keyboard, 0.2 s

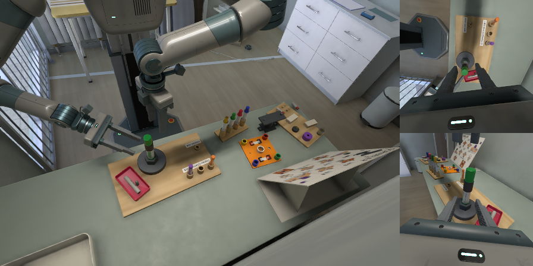R -195 724 466, 90 40 -17, -19 1 -98, 55. L -97 585 470, 0 100 0, 64 0 -77, 55. Base. Camera 847, 7 80 60, 100 -8 0

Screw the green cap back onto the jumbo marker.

esc
